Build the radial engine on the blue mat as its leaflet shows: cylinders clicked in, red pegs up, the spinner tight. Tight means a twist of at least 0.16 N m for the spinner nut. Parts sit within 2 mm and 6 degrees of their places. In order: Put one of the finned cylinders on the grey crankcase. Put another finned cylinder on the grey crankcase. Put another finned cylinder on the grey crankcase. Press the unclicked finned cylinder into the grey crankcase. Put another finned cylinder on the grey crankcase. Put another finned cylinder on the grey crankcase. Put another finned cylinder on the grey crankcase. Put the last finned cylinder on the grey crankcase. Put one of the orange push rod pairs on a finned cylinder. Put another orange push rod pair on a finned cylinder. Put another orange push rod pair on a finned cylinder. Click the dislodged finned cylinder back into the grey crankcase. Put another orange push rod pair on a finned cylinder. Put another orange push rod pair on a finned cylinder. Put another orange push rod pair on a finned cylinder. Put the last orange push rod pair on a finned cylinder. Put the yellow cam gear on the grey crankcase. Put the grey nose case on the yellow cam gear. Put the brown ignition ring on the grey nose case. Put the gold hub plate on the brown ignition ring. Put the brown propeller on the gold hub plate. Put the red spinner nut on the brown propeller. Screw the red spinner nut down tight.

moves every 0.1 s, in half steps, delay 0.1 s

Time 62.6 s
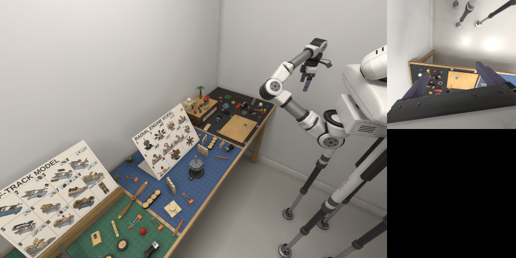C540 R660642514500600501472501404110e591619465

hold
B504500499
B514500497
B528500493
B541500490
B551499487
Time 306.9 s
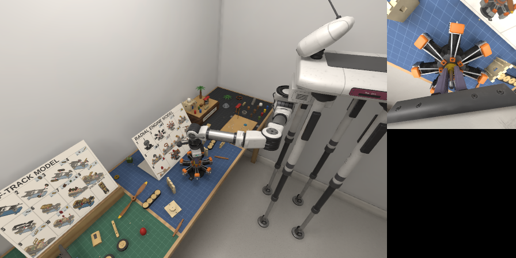C540 R495714431501600499484501599015e583655414

R500504500
hold
hold
R500502500500500500512
hold
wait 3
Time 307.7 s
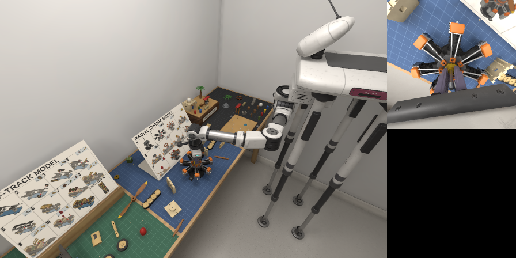C540 R495714431501600499484501599022e583655414

hold
R500490500
R500470500
R500438500
R500402500
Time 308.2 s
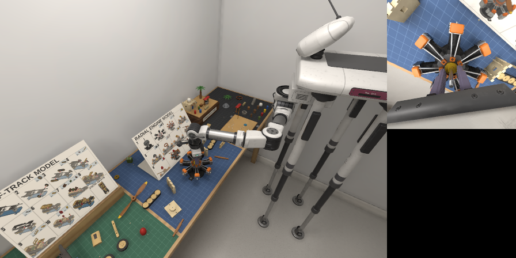C540 R495710432501600500484501599027e583652414

R509396522500500500530
R522414558
R535450590e507476502
R544488609
R546512617
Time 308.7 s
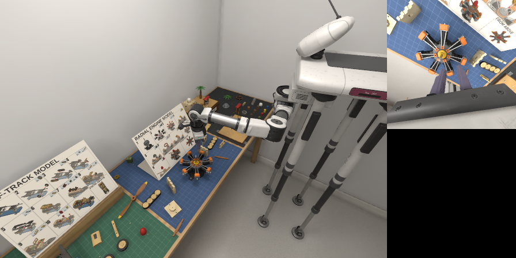C540 R500689446500600499484501599035e585642416

R546516620500500500500
R546516620
R547518619
R546518620500500500500
R546518620
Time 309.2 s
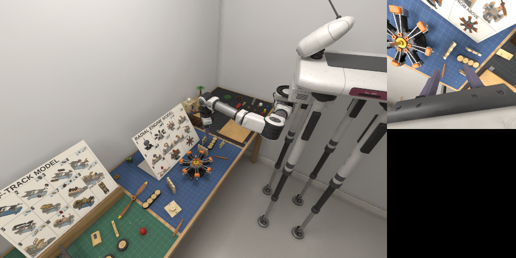C540 R513694478500600499483501599057e579640420

R546516620
R546516617
R546516617e445498549
R546518620501500501500e440500559
R546518620e438496572
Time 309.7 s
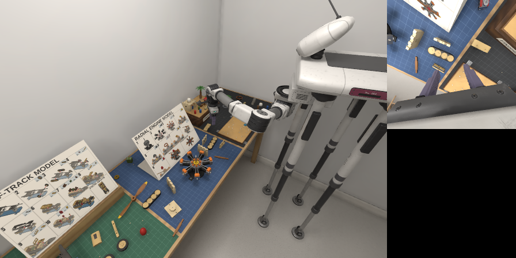C540 R526698511500600499483501599057e565638433

R547516619e439494579
R546516617500500500500e440496589
R546518617
R546518620
R546516620
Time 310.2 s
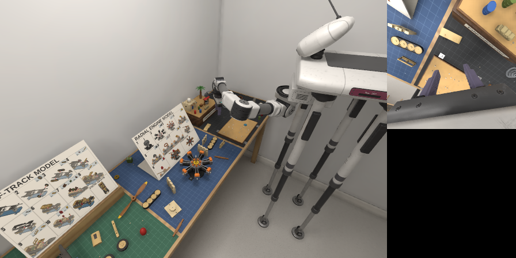C540 R538703544500600499483501599057e549637458

R546516617
R546518617
R547518619e478512622
R547518619500500500500e486516625
R546518617e496514624
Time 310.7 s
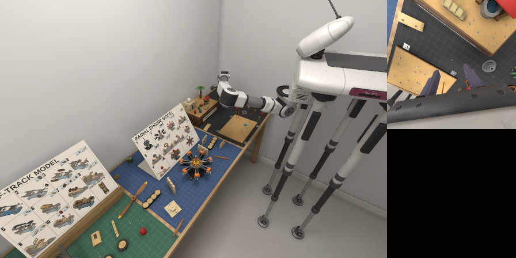C540 R552708579499600499483501599057e542639491

R546518617e505518625
R544520609501500501500e512522615
R537524596
R526528568
R512530532
